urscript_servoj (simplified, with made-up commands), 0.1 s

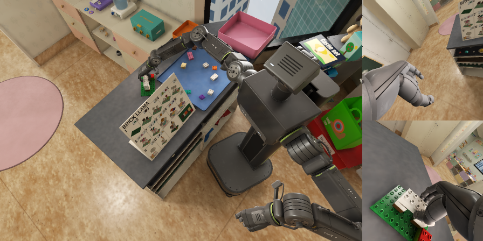R joints 33 88 -62 70 103 -25 -4, 435 -652 67, 1 1 -100, 95 -33 1, 25, tips 13 20 104, 19 58 105, 4 57 105, -8 36 47, -18 35 43. L joints 134 90 -102 134 94 -81 31, 381 299 361, 0 0 -100, -97 26 0, 30, tips 13 -10 104, 12 -69 105, 5 -37 63, -8 -34 55, -17 -32 50. Torso joints 719. Base. Camera 555 240 1157, -16 -42 -89, -89 45 -6
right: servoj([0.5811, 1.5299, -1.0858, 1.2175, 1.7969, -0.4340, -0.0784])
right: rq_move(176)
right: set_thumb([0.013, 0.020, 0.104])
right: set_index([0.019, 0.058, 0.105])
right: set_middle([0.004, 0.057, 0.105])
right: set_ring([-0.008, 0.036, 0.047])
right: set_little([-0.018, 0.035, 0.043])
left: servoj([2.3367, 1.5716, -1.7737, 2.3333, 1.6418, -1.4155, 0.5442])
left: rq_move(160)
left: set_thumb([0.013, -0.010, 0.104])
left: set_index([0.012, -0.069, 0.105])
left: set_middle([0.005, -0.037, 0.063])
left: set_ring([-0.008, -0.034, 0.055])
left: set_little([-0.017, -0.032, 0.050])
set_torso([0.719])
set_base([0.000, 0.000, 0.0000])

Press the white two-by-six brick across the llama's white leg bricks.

right: servoj([0.5766, 1.5217, -1.0878, 1.2084, 1.8041, -0.4270, -0.0883])
right: rq_move(223)
right: set_thumb([0.016, 0.059, 0.085])
right: set_index([0.017, 0.037, 0.097])
right: set_middle([0.004, 0.039, 0.097])
right: set_ring([-0.009, 0.036, 0.047])
left: rq_move(159)
left: set_thumb([0.012, -0.010, 0.105])
left: set_ring([-0.008, -0.034, 0.054])
set_base([0.000, 0.000, 0.0005])
